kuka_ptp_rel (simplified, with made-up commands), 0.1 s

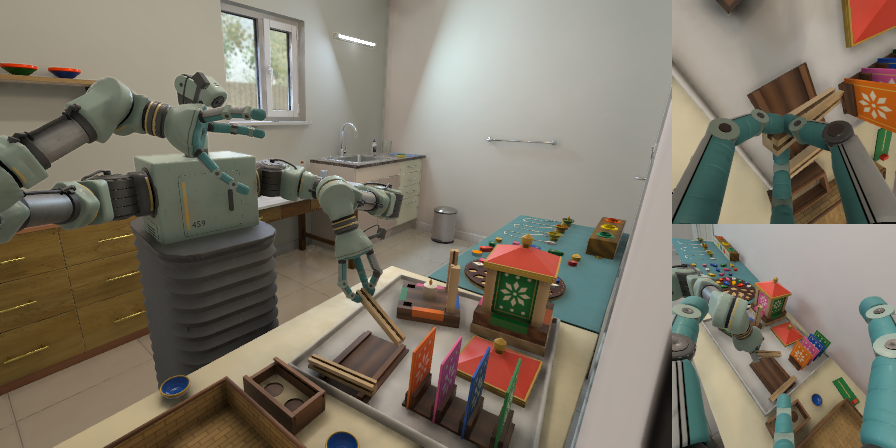R joints 97 44 -45 136 -122 76 -50, 403 -34 464, 53 80 -28, 77 -60 -23, 142, tips 0 -82 147, 71 41 147, -71 41 147. L joints 77 40 -70 123 111 -133 -36, 503 188 129, 41 9 -91, 85 32 41, 11, tips 0 4 144, 6 -3 141, -23 -17 146. Torso joints 326. Base. Camera 1003 -358 521, -71 63 -30, 66 75 1

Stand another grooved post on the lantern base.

L: PTP_REL {A1 2.08, A2 0.72, A3 -1.33, A4 -2.14, A5 4.25, A6 -1.56, A7 -3.13}
L: GRIP(12.9)
